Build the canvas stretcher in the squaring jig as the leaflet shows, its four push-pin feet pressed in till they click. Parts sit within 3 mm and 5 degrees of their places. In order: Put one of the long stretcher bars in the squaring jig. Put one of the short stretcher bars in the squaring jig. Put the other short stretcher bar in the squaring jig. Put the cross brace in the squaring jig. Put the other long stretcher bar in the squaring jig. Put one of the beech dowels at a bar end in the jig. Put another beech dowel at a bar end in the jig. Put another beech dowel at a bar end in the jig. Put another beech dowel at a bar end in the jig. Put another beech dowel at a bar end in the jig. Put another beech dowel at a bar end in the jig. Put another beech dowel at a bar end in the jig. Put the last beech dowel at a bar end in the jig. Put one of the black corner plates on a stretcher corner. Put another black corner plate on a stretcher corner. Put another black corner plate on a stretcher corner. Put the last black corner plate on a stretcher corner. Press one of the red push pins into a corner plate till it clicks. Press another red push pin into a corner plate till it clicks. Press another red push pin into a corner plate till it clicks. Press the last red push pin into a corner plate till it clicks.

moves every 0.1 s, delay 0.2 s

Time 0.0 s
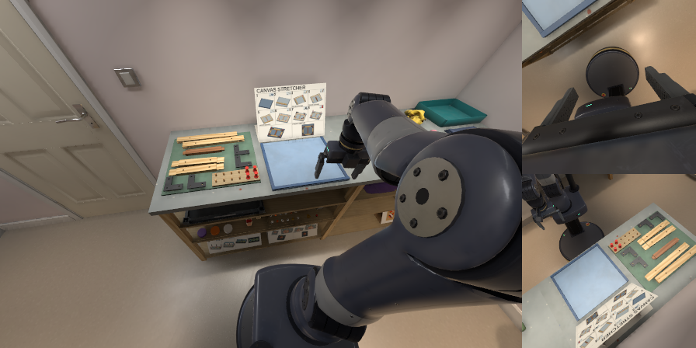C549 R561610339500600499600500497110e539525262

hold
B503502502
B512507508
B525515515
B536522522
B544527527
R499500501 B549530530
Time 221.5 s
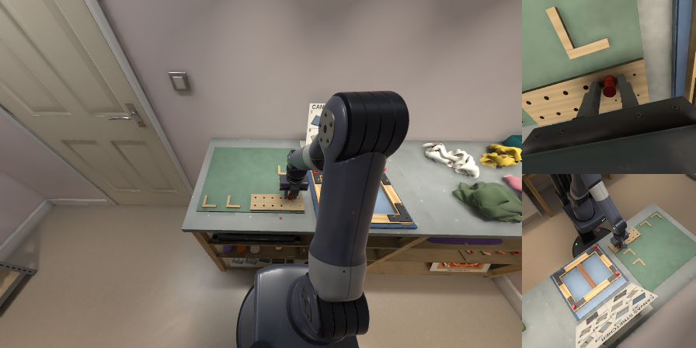C549 R533664355500600500600500498030e536538304

hold
R500498500
R500489500
R502478499
R512468496
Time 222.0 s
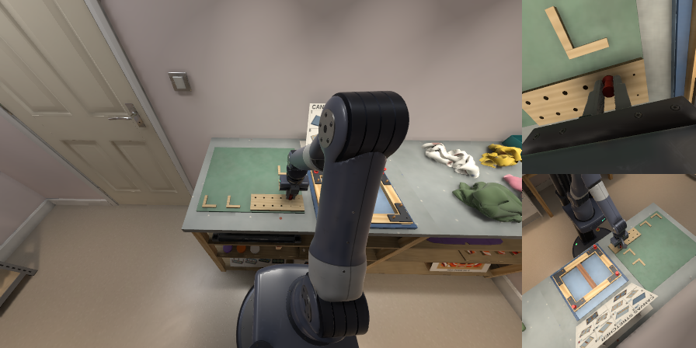C549 R533663355500600500600500498017e536537302

R525464494
R539472492
R549482490
R554490488
R554495487500500499500
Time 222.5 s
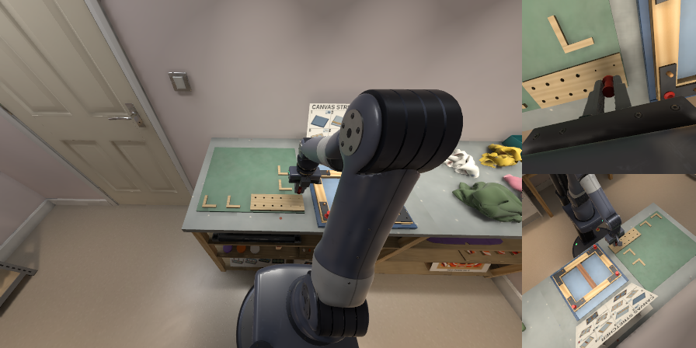C549 R546648352499600500600501498017e542531290

R555498488
R555500488
R555500488
R556500488
R555500488
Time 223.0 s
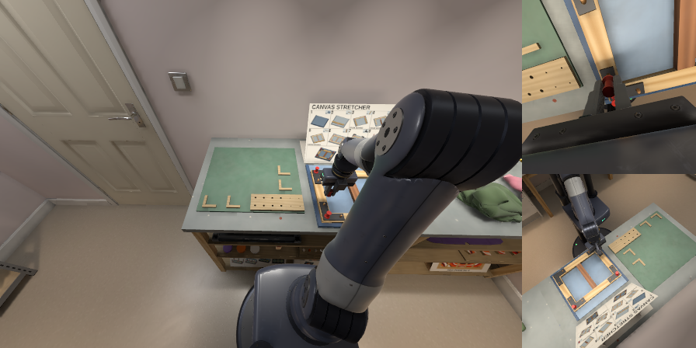C549 R571646346499600500600501498017e549531287

R555500488
R555500488
R556500487
R555500487
R554501488
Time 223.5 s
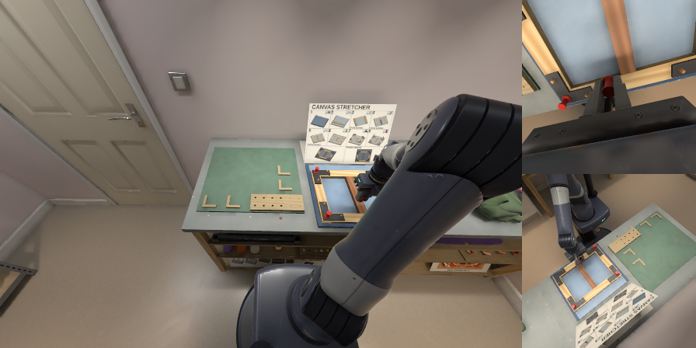C549 R601646339499600500600501498017e561534288

R555502488
R555504488
R553508488
R548513489
R535517493
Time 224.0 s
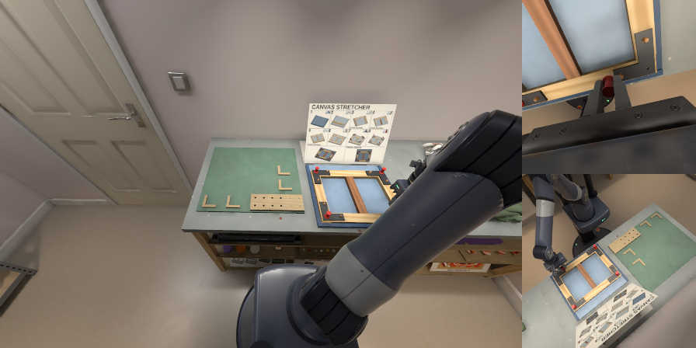C549 R630646332499600500600501498017e576540289

R520519496
R507512498
hold
hold
hold
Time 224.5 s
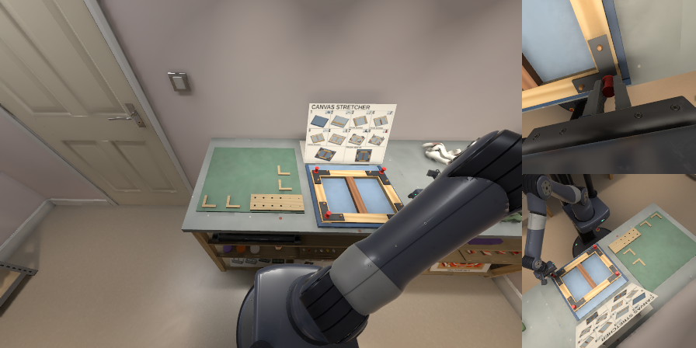C549 R646654329499600500600501498017e588548291

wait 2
R499503497
R499506495
R499507496
R499507498
R499507499
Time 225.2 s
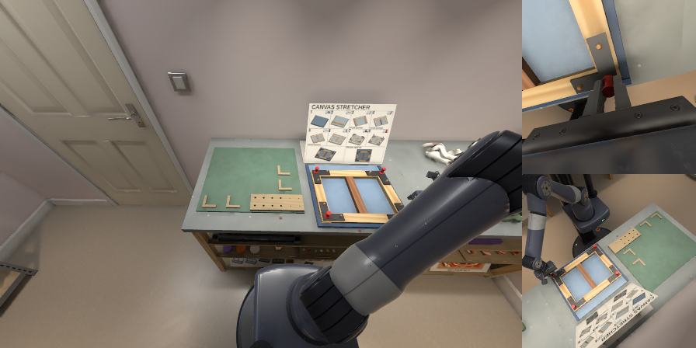C549 R646656328500600500600500498017e589548291

R499507499
R499508499
R499508499
R499510499
R499511499
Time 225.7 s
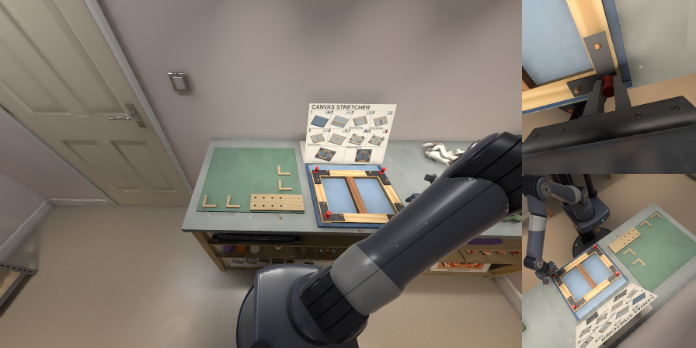C549 R646659328500600500600500498017e590549292

hold
hold
R499503499500500500500
R499499499
R499498499
hold
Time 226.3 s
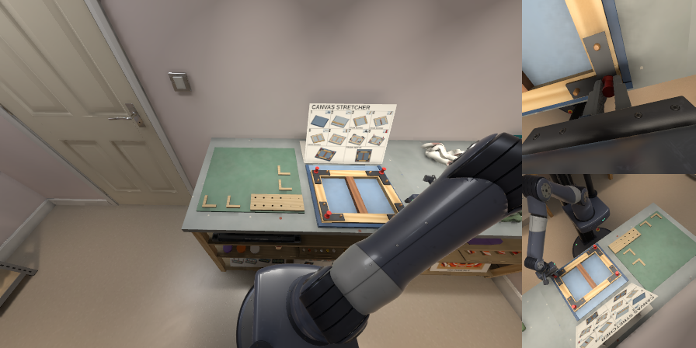C549 R646660328500600500600500498017e590550292

hold
hold
R499499499500500500510
hold
hold
hold
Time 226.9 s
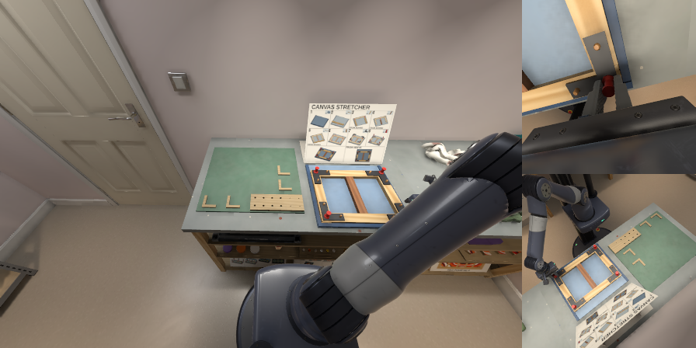C549 R646660327500600500600500498023e590549292

R500498500
R500489500
R499478500
R498466502
R497460504500500500506
R496456510
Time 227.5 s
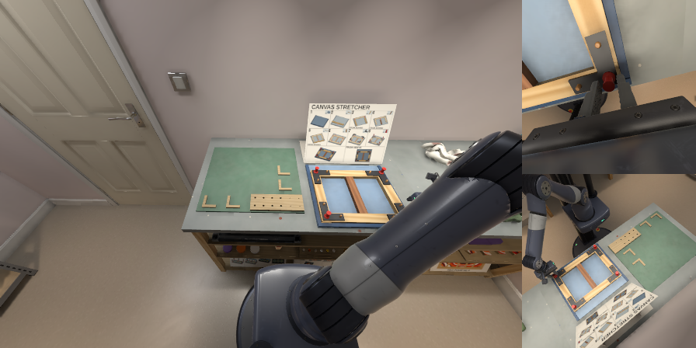C549 R646655328500600500600500498027e588547290

R493457516500499500509
R491458520
R491462520
R493469517
R495479512
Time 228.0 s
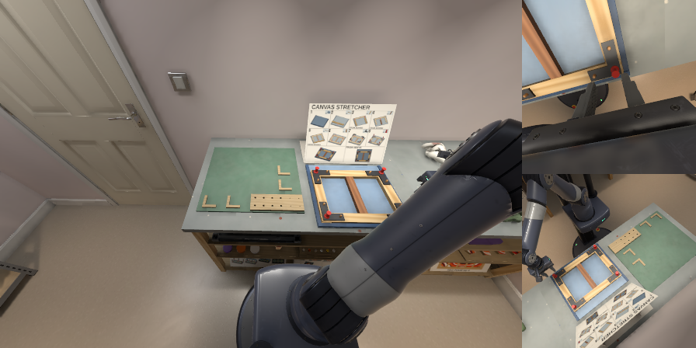C549 R644633334500600500600500499040e580542289

R497489506
R499497501
hold
hold
hold
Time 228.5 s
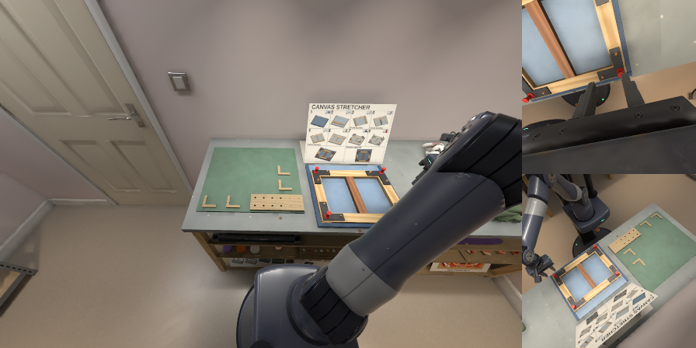C549 R641623340500600500600500499040e577541289

hold
R500500500
hold
R500500499
hold
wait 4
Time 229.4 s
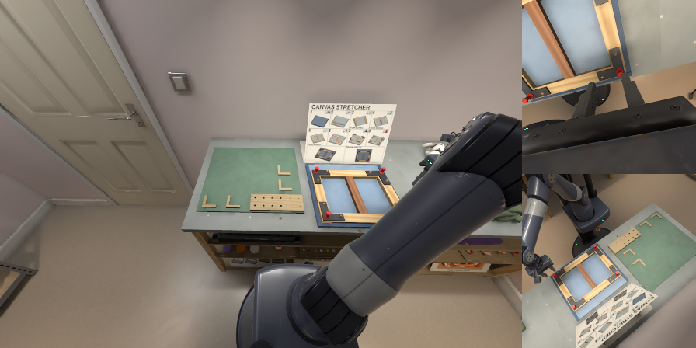C549 R642623340500600500600500499040e578541290

hold
hold
hold
hold
hold
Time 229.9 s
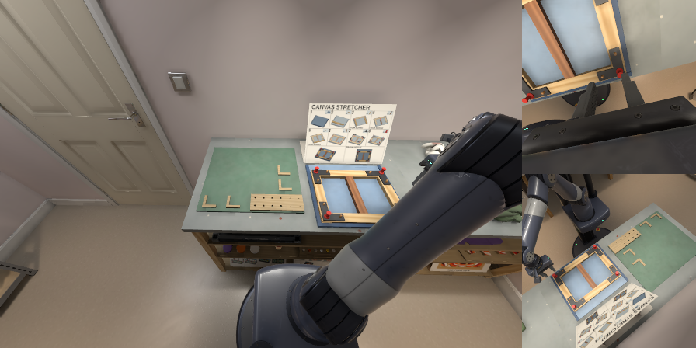C549 R642623340500600500600500499040e578541289

done
